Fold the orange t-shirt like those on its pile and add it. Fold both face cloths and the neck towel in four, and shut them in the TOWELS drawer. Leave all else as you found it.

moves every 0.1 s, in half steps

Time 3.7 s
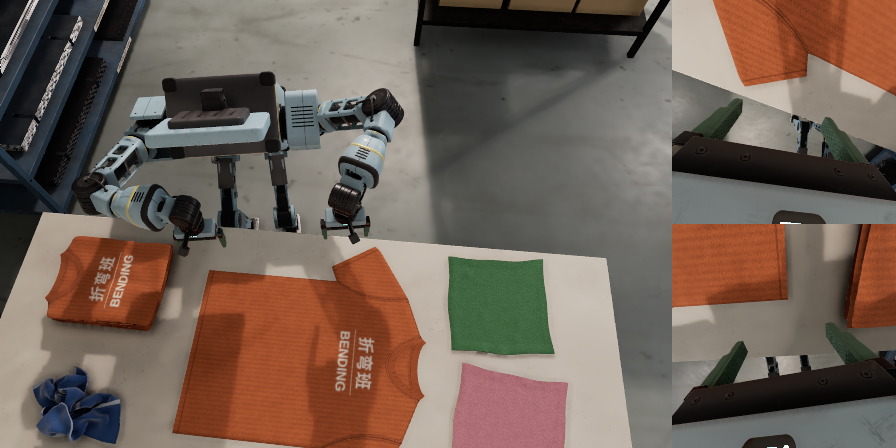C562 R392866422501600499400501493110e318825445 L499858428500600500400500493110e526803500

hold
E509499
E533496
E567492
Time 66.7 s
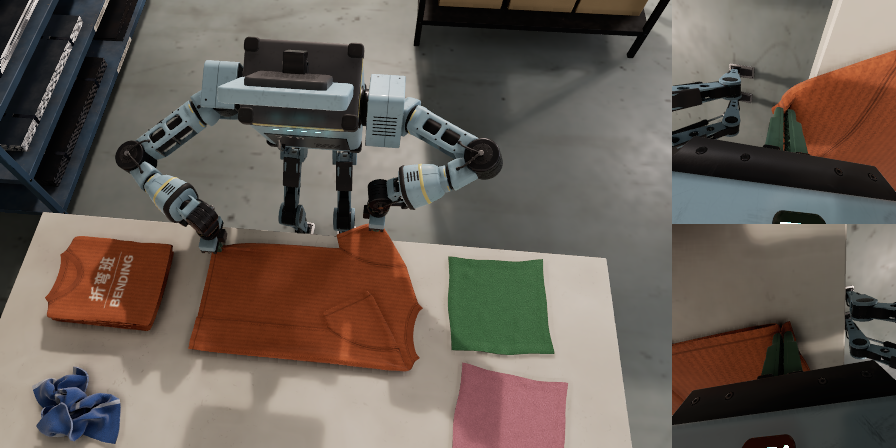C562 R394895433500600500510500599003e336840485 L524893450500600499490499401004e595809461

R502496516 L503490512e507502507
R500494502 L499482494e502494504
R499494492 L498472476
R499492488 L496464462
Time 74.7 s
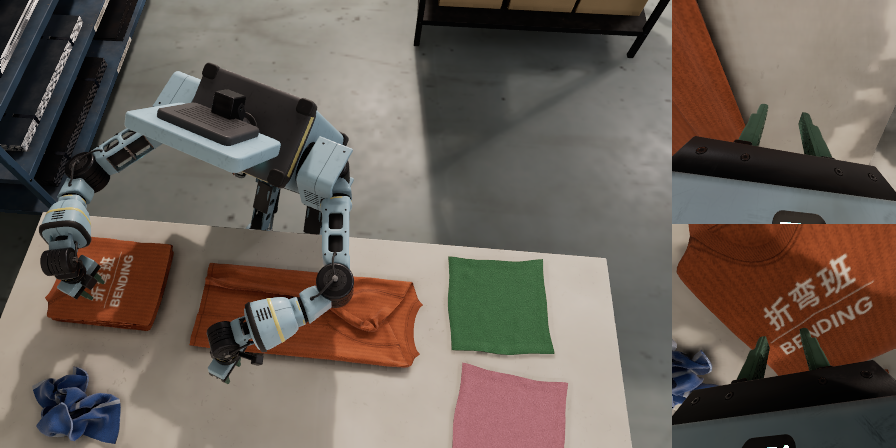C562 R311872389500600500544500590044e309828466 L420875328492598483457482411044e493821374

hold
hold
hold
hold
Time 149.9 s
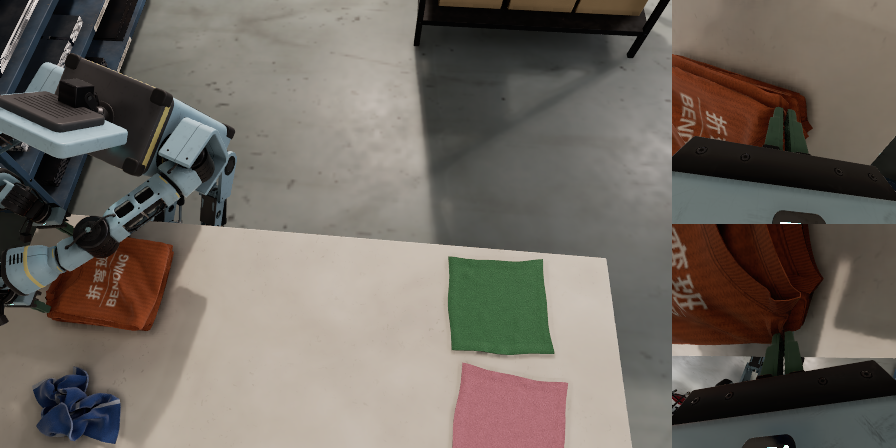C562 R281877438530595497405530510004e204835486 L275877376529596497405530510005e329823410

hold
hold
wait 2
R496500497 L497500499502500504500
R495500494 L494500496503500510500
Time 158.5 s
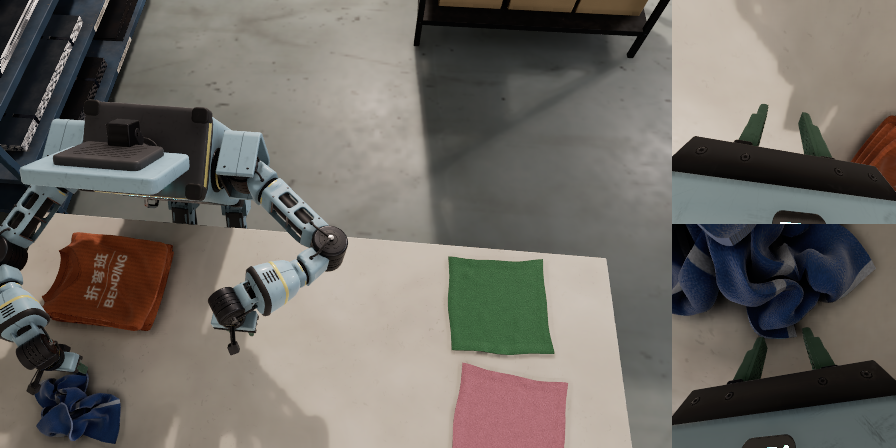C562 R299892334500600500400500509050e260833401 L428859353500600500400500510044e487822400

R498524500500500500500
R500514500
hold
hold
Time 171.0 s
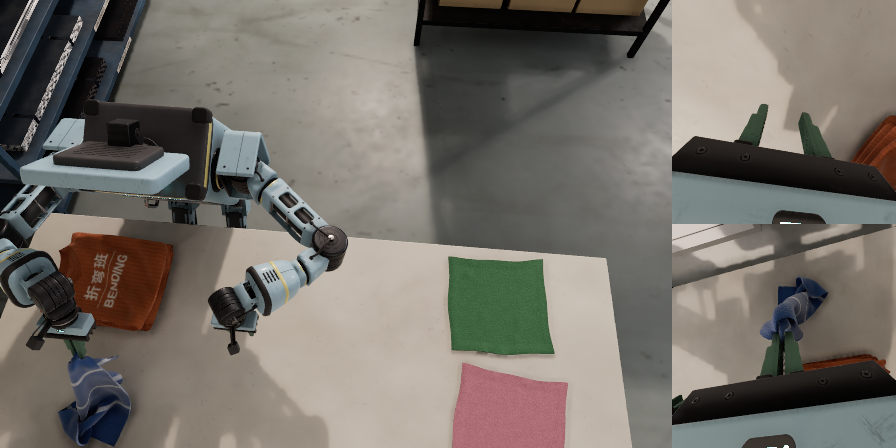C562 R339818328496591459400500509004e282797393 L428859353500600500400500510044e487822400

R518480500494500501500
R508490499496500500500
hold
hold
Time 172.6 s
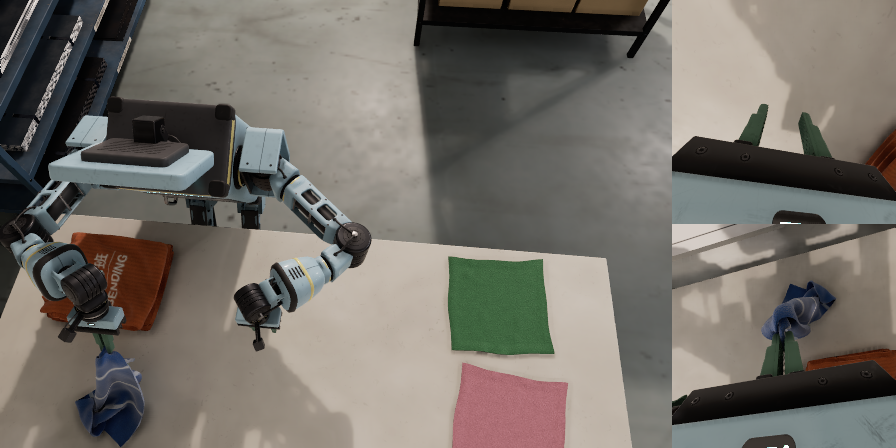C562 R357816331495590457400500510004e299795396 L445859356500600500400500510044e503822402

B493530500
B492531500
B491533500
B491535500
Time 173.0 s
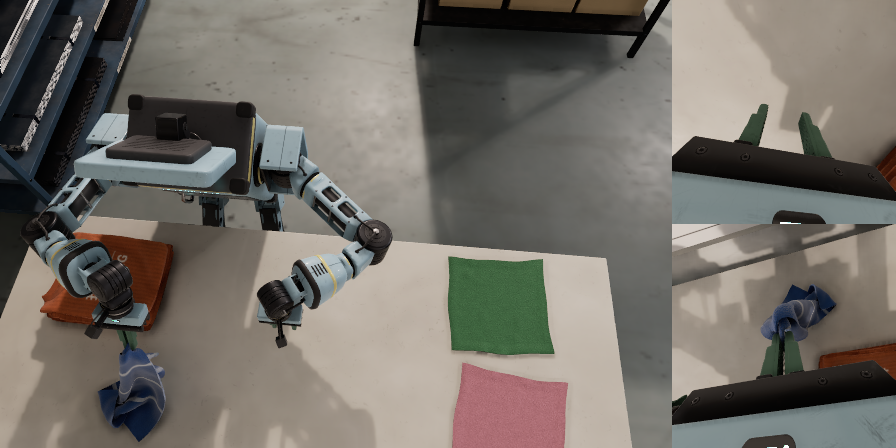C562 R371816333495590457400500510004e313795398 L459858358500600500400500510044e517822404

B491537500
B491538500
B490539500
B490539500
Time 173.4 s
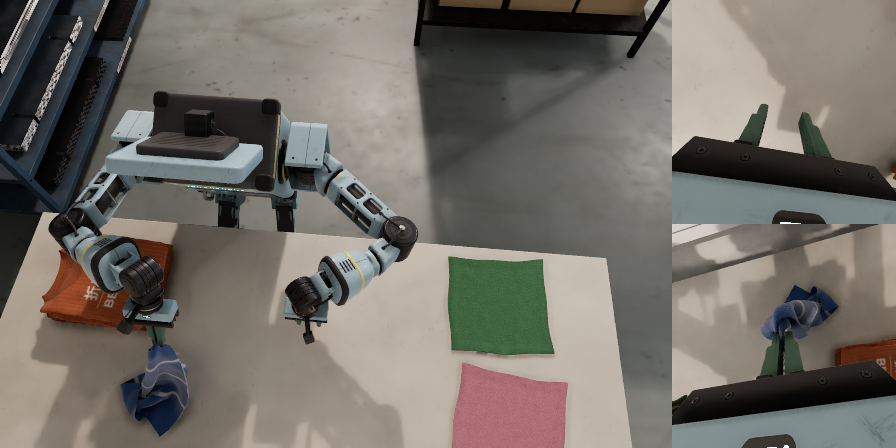C562 R388816335495590457400500510004e330795400 L476859360500600500400500510044e533822406

B490539500
B490539500
B490540500
B490539500
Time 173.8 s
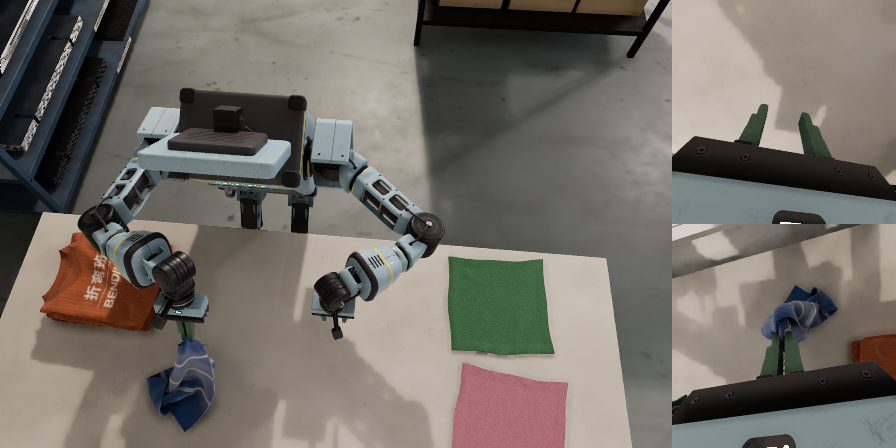C562 R406816338495590457400500510004e347795403 L494859363500600500400500510044e551822409

B490539500
B491538500
B491537500
B491535500
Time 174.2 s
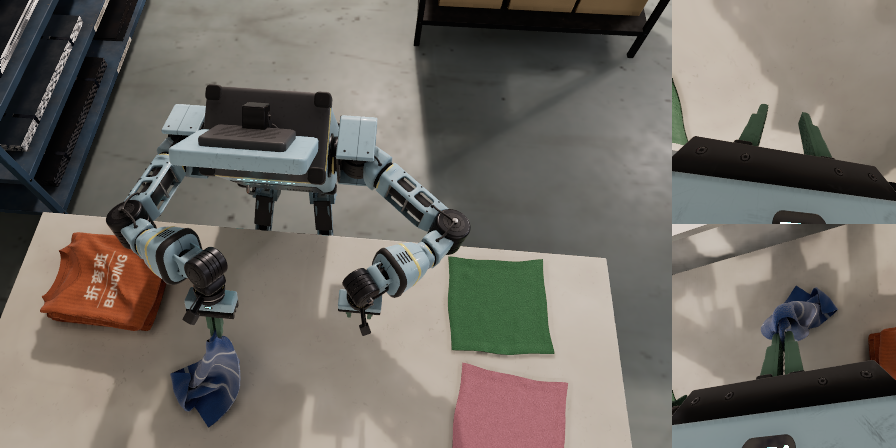C562 R423816340495590457400499510004e364795405 L510859365500600500400500510044e568822411

B491534500
B492533500
B492530500
B493528500
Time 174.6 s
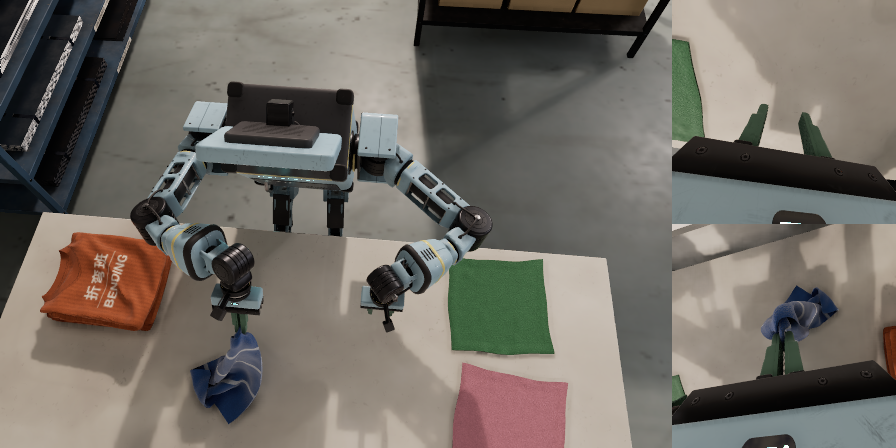C562 R437816343495590457400499510004e379795407 L525859368500600500400500510044e582822414

B494526500
B494524500
B494522500
B495519500
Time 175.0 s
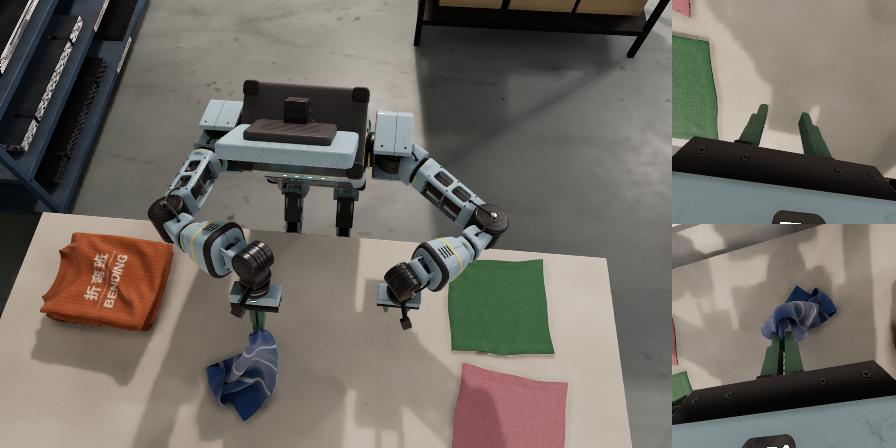C562 R447816344495590457400499510004e390795409 L535859369500600500400500510044e593822415

B496516500
B497513500
B498510500
B498507500
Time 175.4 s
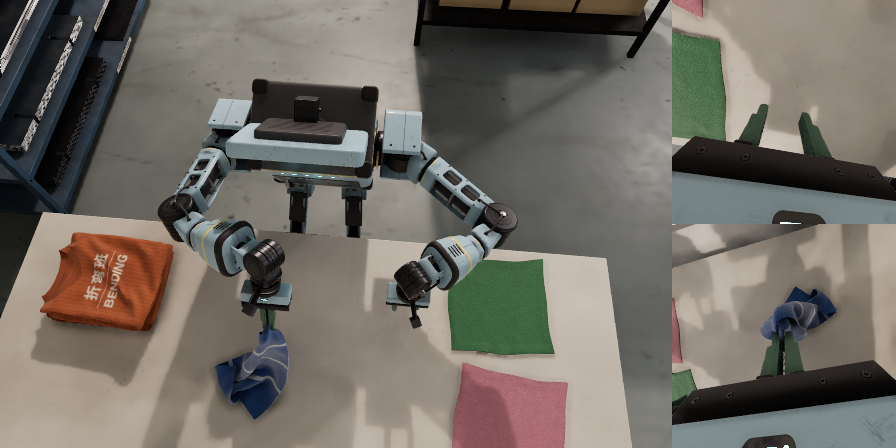C562 R453816345495590457400499510004e396795410 L540859370500600500400500510044e599822416

hold
hold
hold
hold
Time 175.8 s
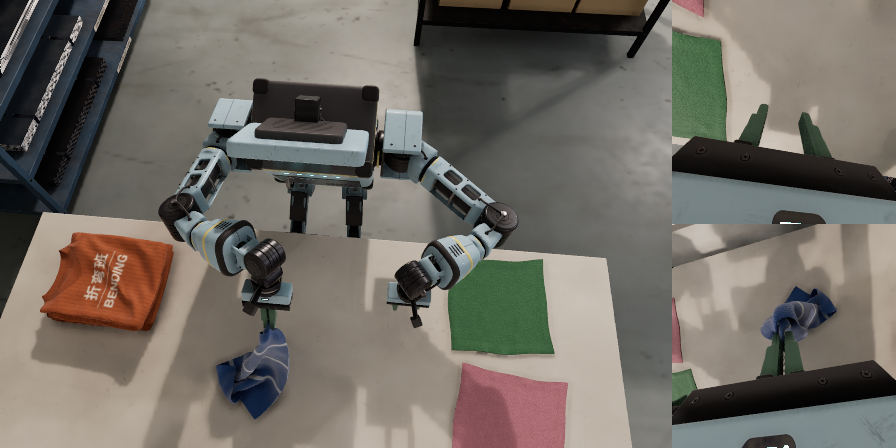C562 R453816345495590457400500510004e396795410 L540859370500600500400500510044e600822416

hold
hold
hold
hold
hold
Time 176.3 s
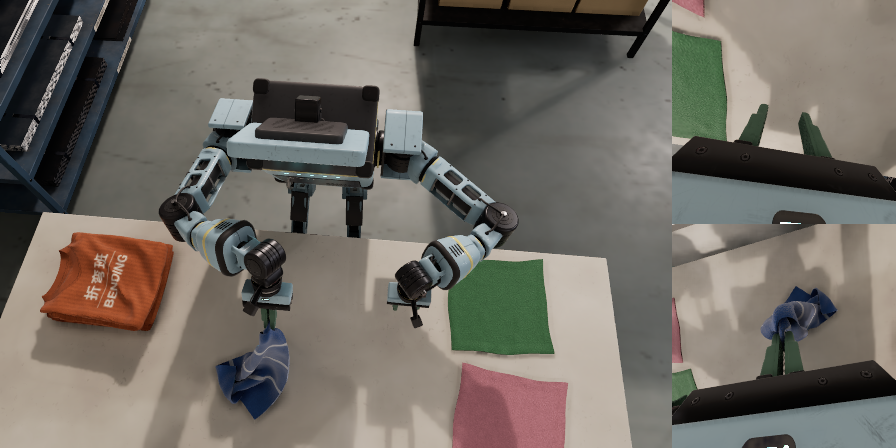C562 R453816345495590457400500510004e396795410 L541859370500600500400500510044e600822416

hold
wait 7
R500498502500498500500 L496500498498504502500
R498498504500496502500 L488500497496508504500
R496496504500494504500 L482500496495514507500
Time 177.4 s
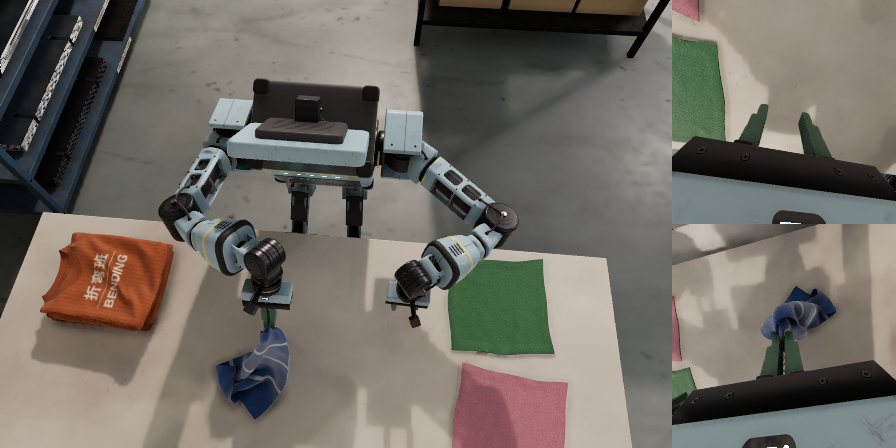C562 R453816345495590457400499508004e396795410 L539859370498600498401498514044e600822416

R497494506500492504500 L475500492493518507500
R495492509500490504500 L469502491491522509500
R495492511501488506500 L465502491491524511503
R495490511501486506500 L465500491491526513500
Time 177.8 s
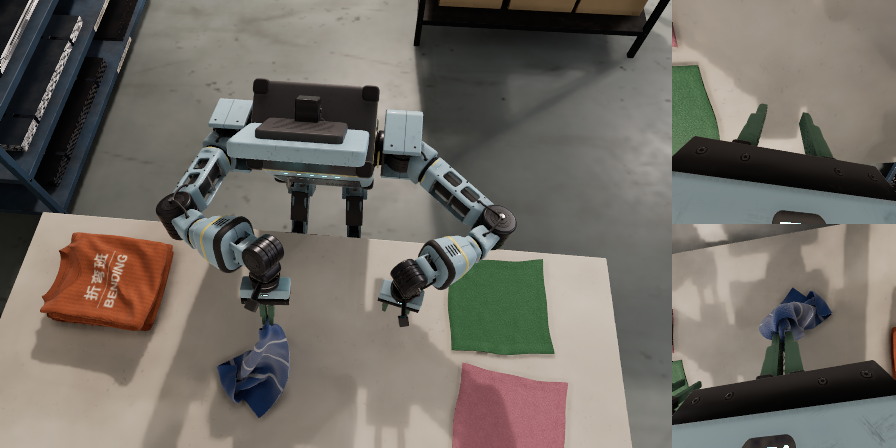C562 R452814347495590457400495500004e395794411 L532859368490599493405492531047e599824415

R495490509501486506500 L465500491491526513500
R495492509501488506500 L465500491489526513500
R495492511501488506500 L463500492489524511500
R495492511501488506500 L465500491491524511500
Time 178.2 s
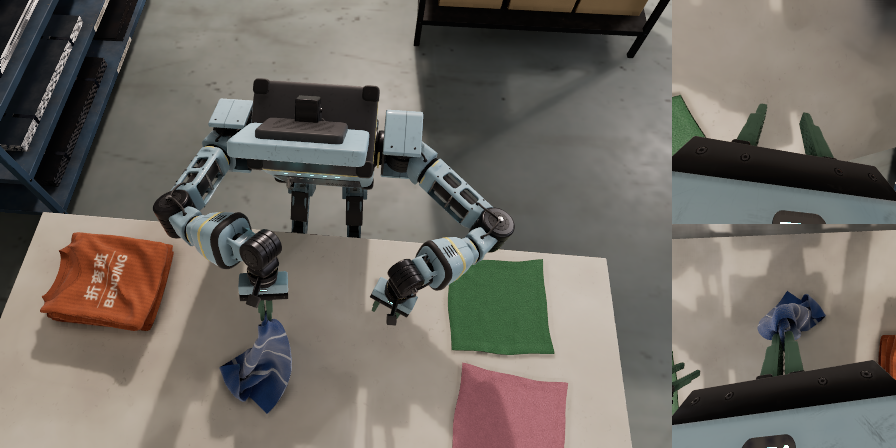C562 R451812349496590457401491491004e393793411 L524859366479597489414487549047e598825414

R495492511501488506500 L463502492491526513500
R495492509501488506500 L465500491489526513500
R495490509501488506500 L465500491489526511503
R495490511501488506500 L465500493489524511500
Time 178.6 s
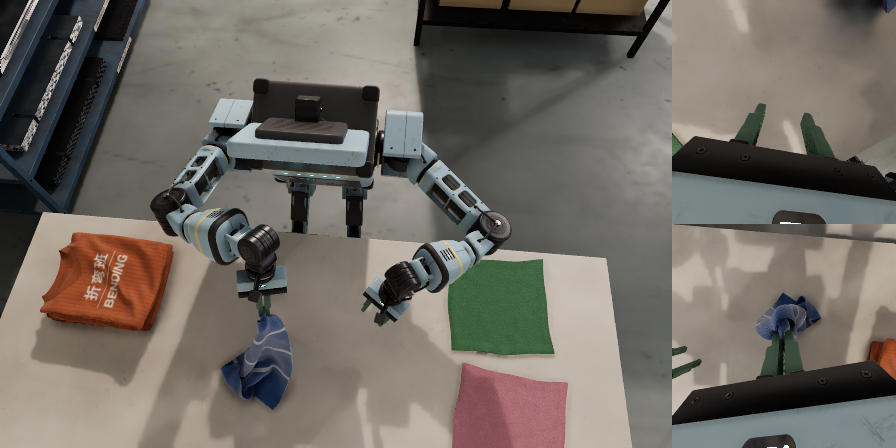C562 R450811351495590457402487483004e392792412 L516859364468594487426484566050e596828413

R495492511501488506500e489486509 L463500494491524513500
R495492511501486506500 L463498494491526513500
R495492511501486506500 L465500491489526513500
R495494509501488506500 L465502493489526511500
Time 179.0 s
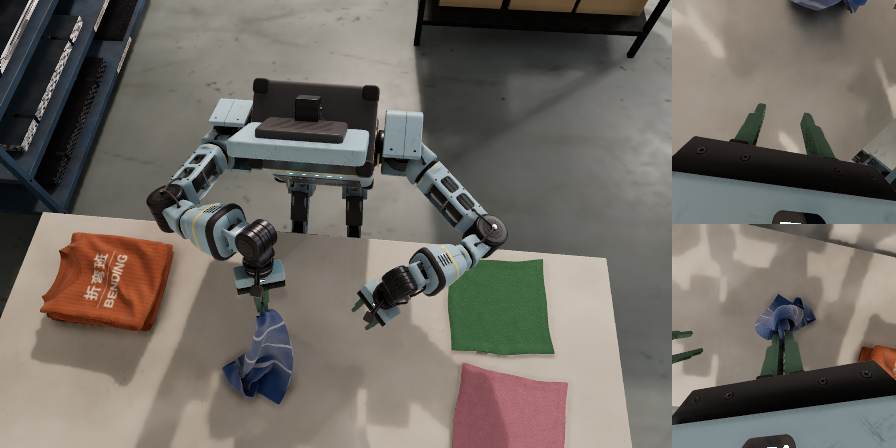C562 R448809354495590457405483473004e390790414 L509859362457589487442483580050e594830412

R495492509501488506500 L465500493489526511500e489506491
R495492511501488506500e493490507 L465498493491524513500
R495490511501488506500e491482511 L465498493491524513503
R495490511501488506500 L463498494489526511500
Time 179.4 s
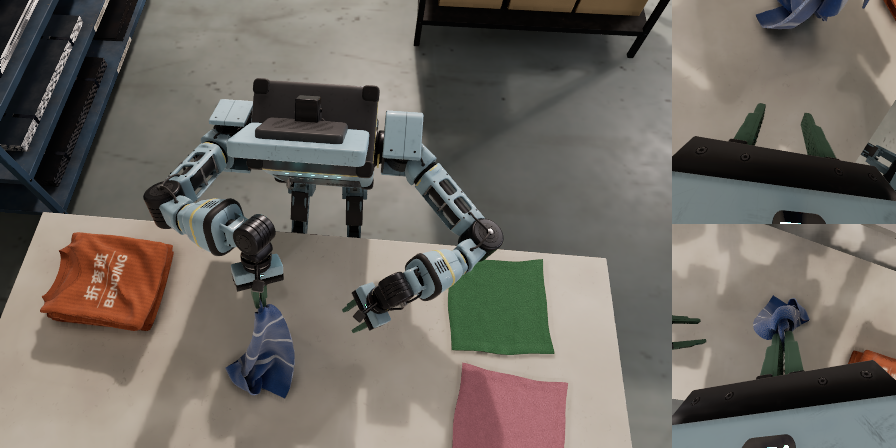C562 R447807356495590457409479466004e388788415 L501859361447584490460485590053e591832410

R495492511500488504500 L465502493489526511500
R495492509500488504500 L465500493491526513500
R495492509501486506500e493486509 L465500495491524513500
R497492510501486506500 L465500495489524513500
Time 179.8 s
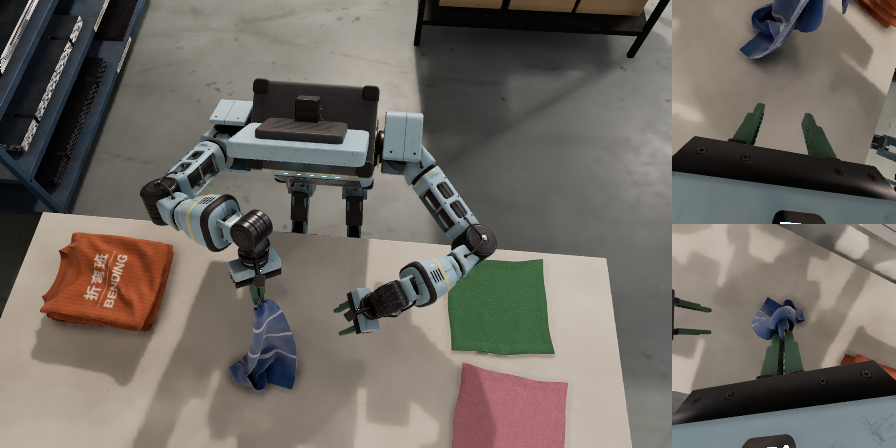C562 R446806358496590457413475457004e386786417 L493859360438579496480489597053e587836408

R495492511501488506500 L465498493489526511500
R495492509501488506500 L465500495491526511500
R495492509501488506500 L465500495491524511500
R495492509501490506500 L469500495491522511500
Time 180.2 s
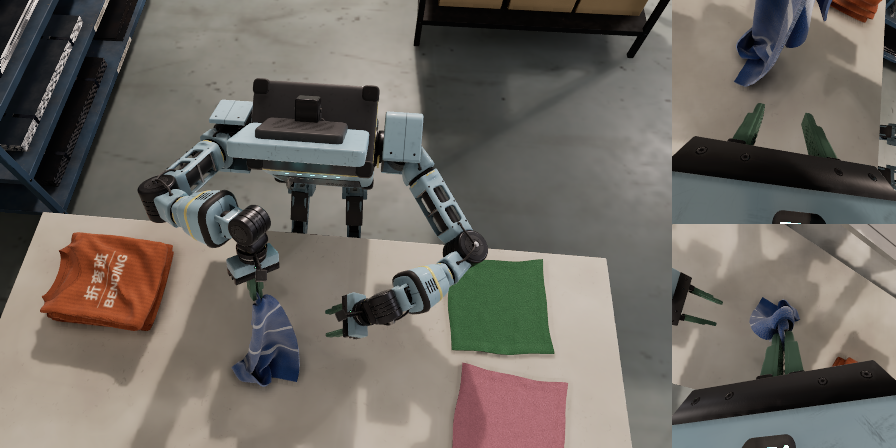C562 R445804360496590457418472450004e385785418 L486859359432573503499495600053e582839405

R497492508500490504500 L474498497491520511500
R497494506500492502500 L482500498493514507500
R498496504500494502500 L486500497496510504500
hold
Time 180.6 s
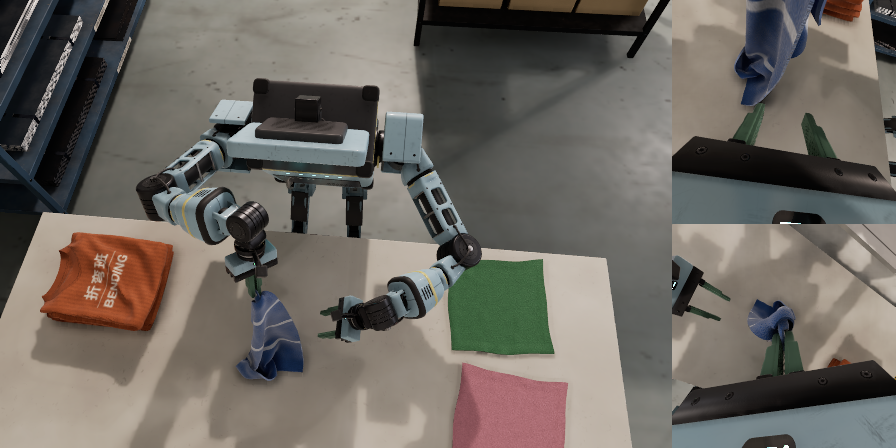C562 R445803361496590457421471446004e384784418 L482859358429570507510500600053e578841403

hold
R500500500
hold
hold
hold
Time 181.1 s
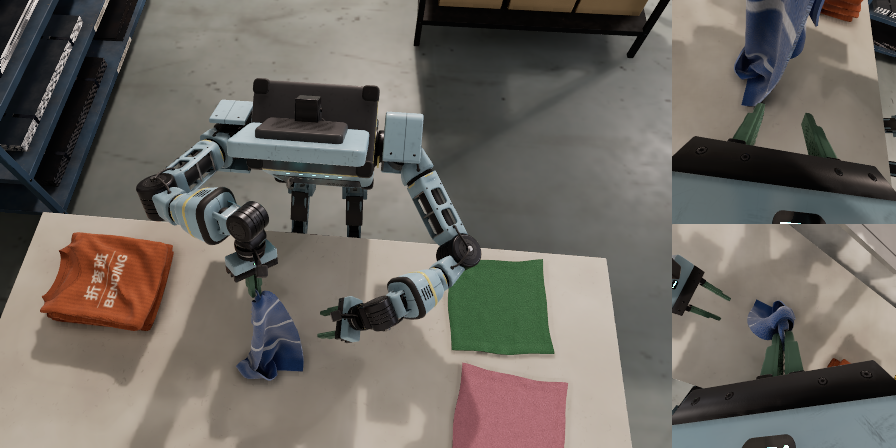C562 R445803361496590457421471446004e384784418 L482859358429570507509500600053e577841403

hold
hold
hold
hold
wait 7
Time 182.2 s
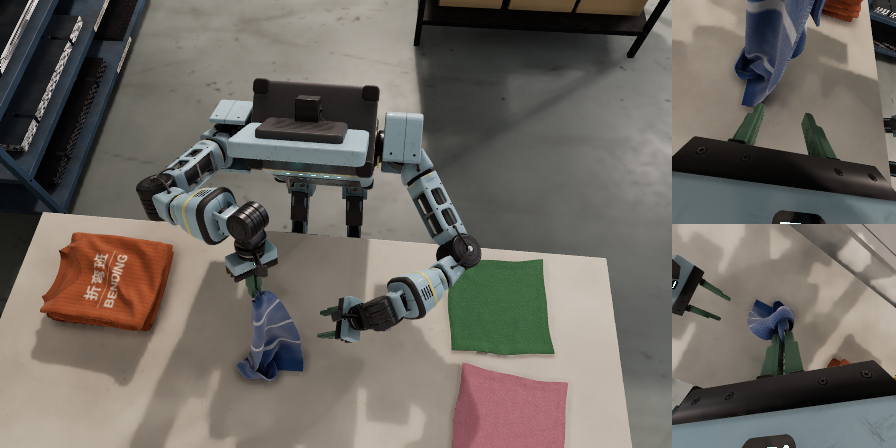C562 R445803361496590457421471446004e384784418 L482859358429570507509500600053e577841403

R498494500498500500500
R496486502496500500500 L498504500
R494474503494498501500 L498506498
R492468503492498503500 L498508498
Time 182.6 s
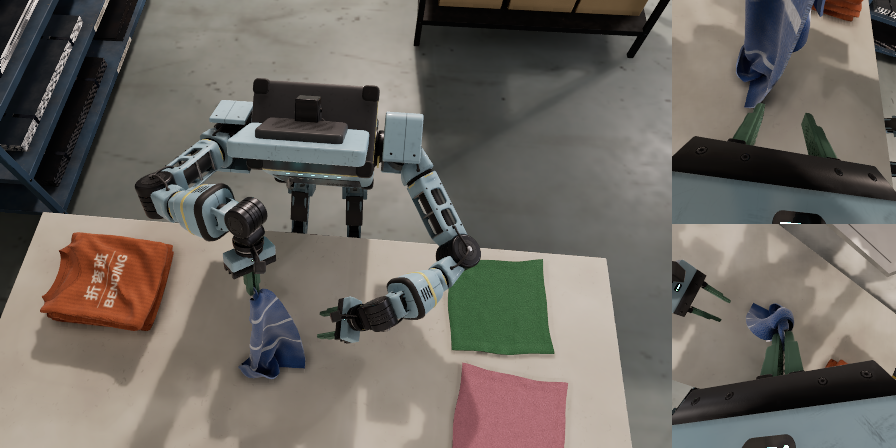C562 R444799361496589454421469447004e384783419 L481860358429570507509500600053e577841403

R492460501490500503500 L496508498498500500500
R490456501490500501500 L496512496
R490454503490500501500 L496512496
R488454503488500501500 L496512496
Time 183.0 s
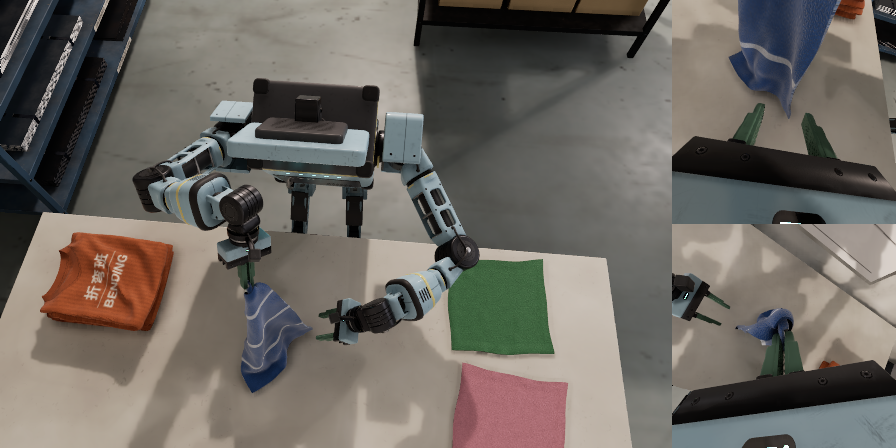C562 R442790362495585448421464450004e383779422 L480862357429570507510500600053e576843403

R488452501488500501500 L496510496
R488454501488500503500 L498510496
R490454503488500503500 L498510496
R490454503488500501500 L496512496
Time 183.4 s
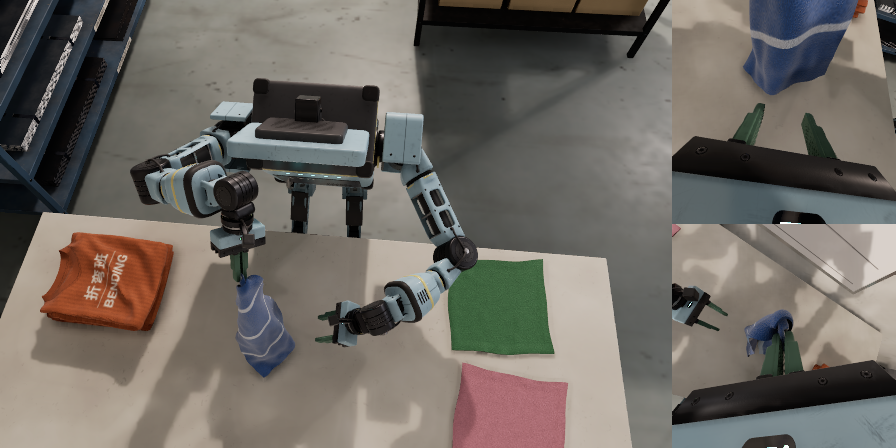C562 R439780362494580441422459453004e383775424 L480864356429570507509500600053e575844403

R490458503490500501500 L496510498
R492464501492500501500 L496508498
R494472501492500503500 L498506498
R496482502494500503500 L498504498
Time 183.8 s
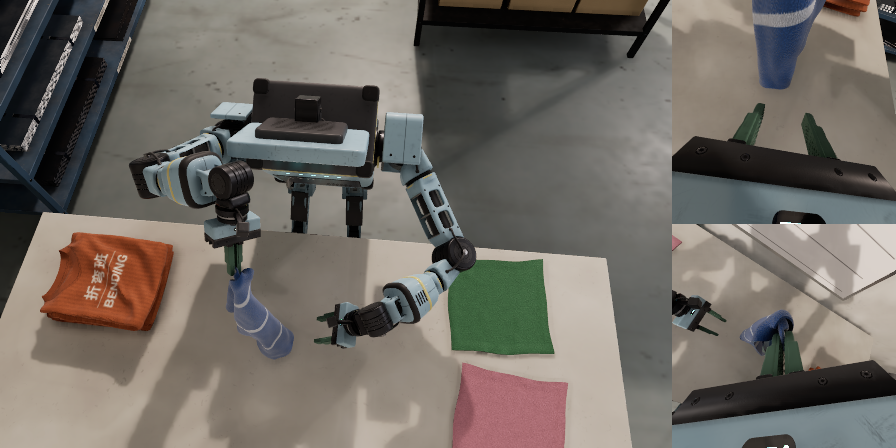C562 R438773363493577436422456455004e383772427 L479866356429570507510500600053e575844403

R498492500
hold
R500500500
L502500500
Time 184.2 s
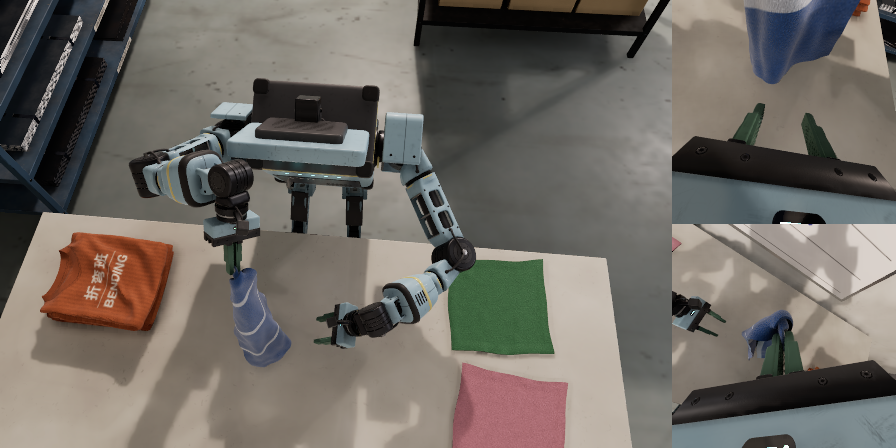C562 R437772363493576436422456455004e383772427 L479866356429570507510500600053e574845403

hold
hold
hold
hold
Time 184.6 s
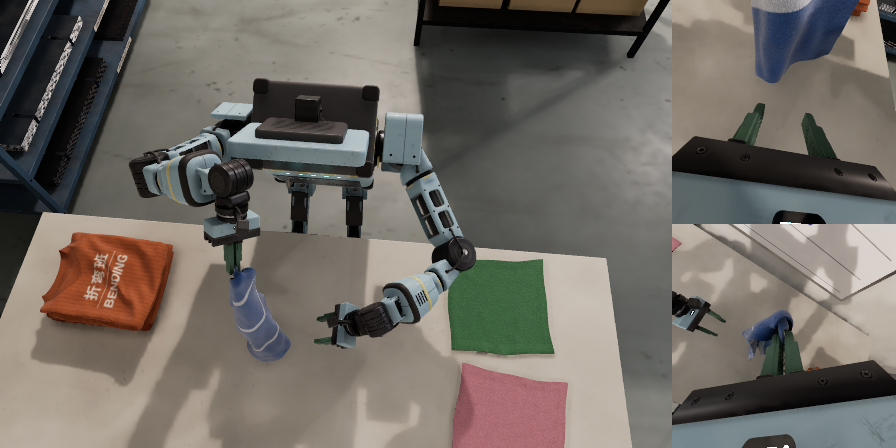C562 R437772363493576436422456455004e383772427 L479866356429570507509500600053e575845403

hold
hold
hold
hold
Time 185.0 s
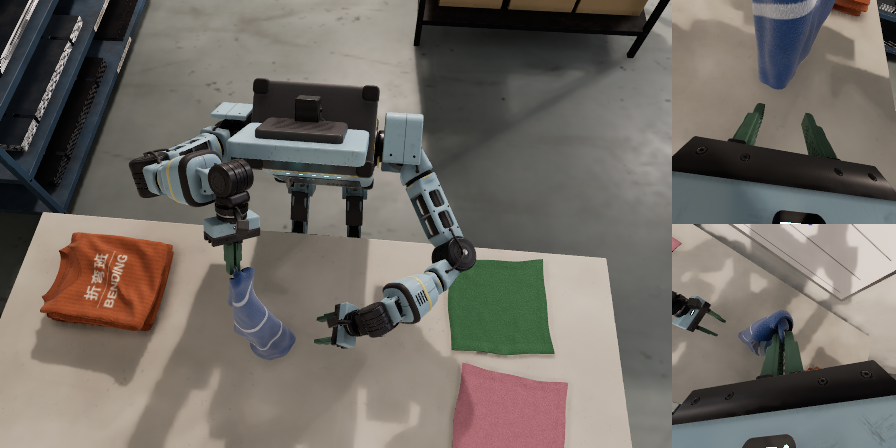C562 R437772363493576436422456455004e383772427 L479866356429570507509500600053e575845403

hold
hold
hold
hold
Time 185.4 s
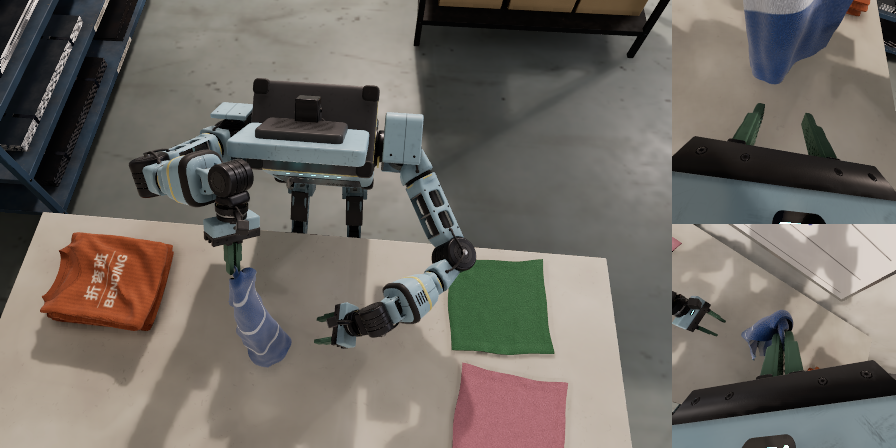C562 R437772363493577436422456455004e383772427 L479866356429570507509500600053e575845403

hold
hold
hold
hold
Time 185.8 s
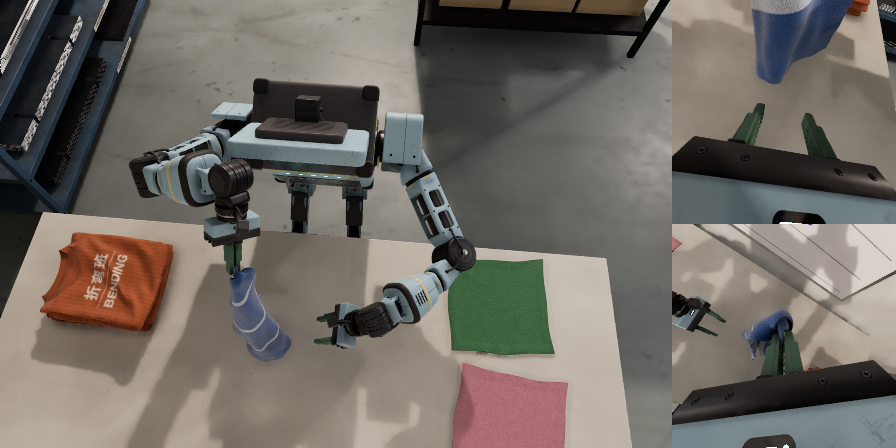C562 R437772363493577436422456455004e383772427 L479866356429570507509500600053e575845403

hold
hold
hold
hold
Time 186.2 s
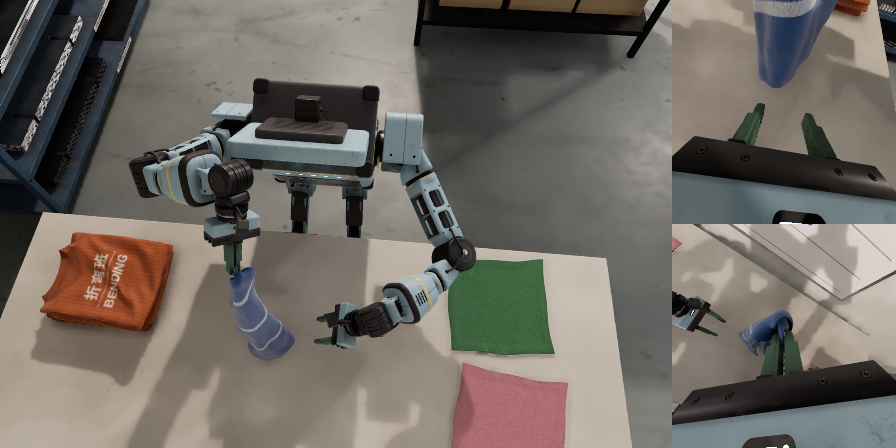C562 R437772363493577436422456455004e383772427 L479866356429570507509500600053e575845403

hold
hold
hold
hold
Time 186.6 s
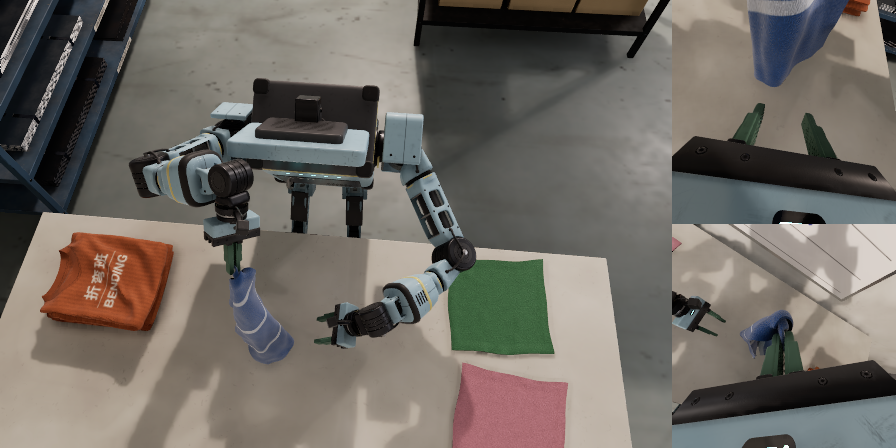C562 R437772363493577436422456455004e383772427 L479866356429570507509500600053e575845403

hold
hold
hold
hold
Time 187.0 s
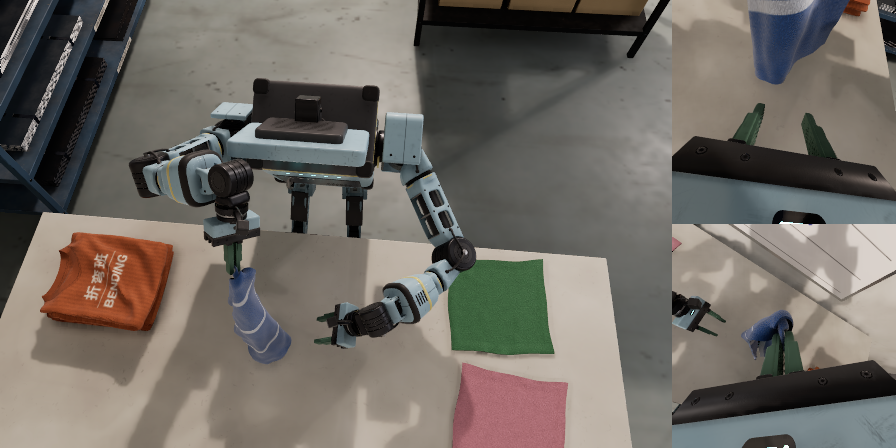C562 R437772363493577436422456455004e383772427 L479866356429570507509500600053e575845403

hold
hold
hold
hold
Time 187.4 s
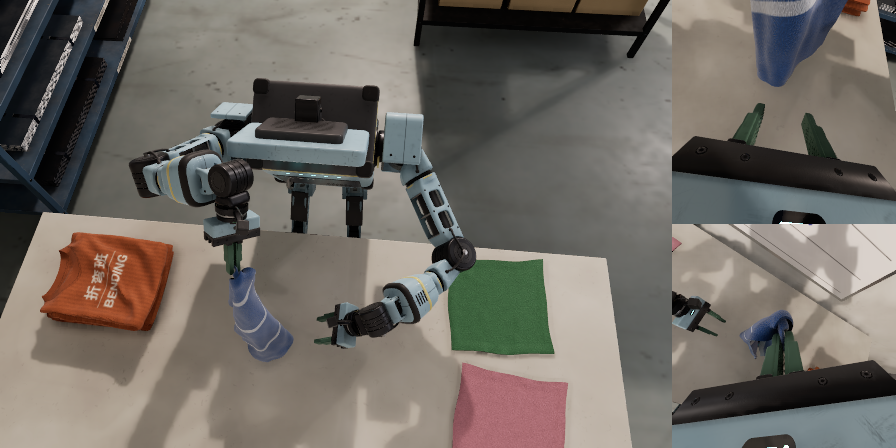C562 R437772363493577436422456455004e383772427 L479866356429570507509500600053e575845403

hold
hold
hold
hold
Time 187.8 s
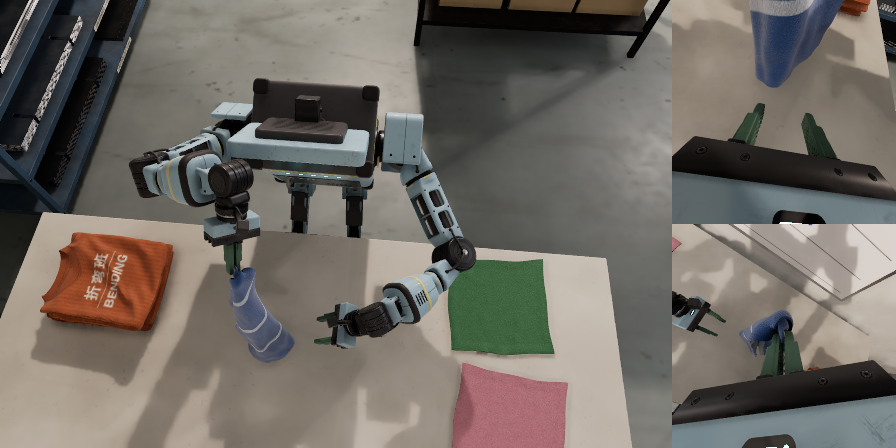C562 R437772363493577436422456455004e383772427 L479866356429570507509500600053e575845403

hold
hold
hold
hold
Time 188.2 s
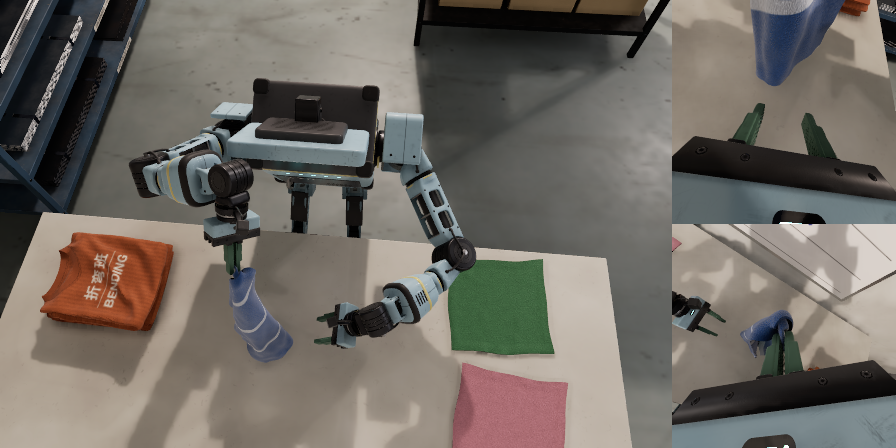C562 R437772363493577436422456455004e383772427 L479866356429570507509500600053e575845403

hold
hold
hold
hold
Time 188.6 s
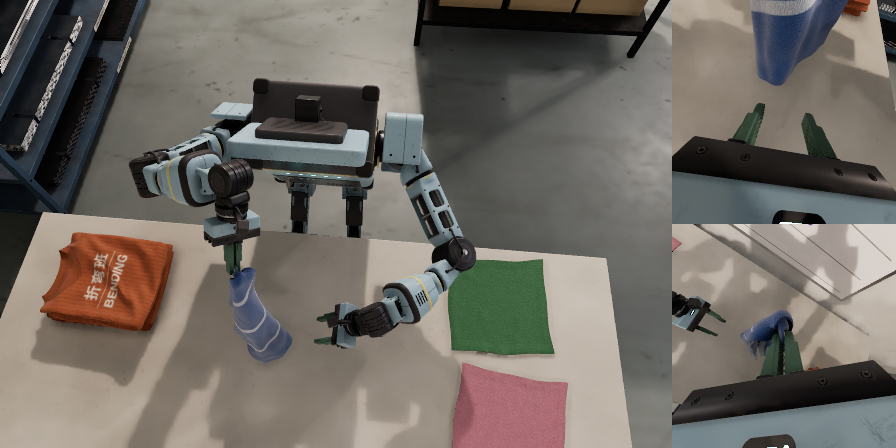C562 R437772363493577436422456455004e383772427 L479866356429570507509500600053e575845403

hold
hold
hold
hold
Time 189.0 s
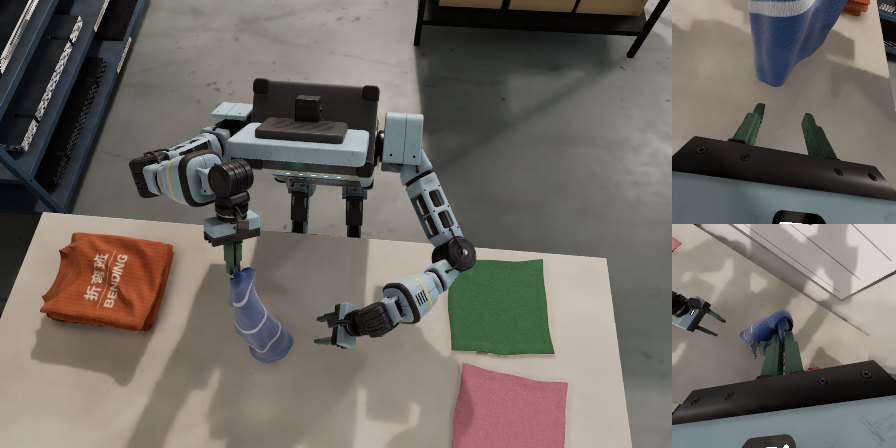C562 R437772363493577436422456455004e383772427 L479866356429570507509500600053e575845403

hold
R500498500498504496500
R500498500497508492500
R502500500499514490500
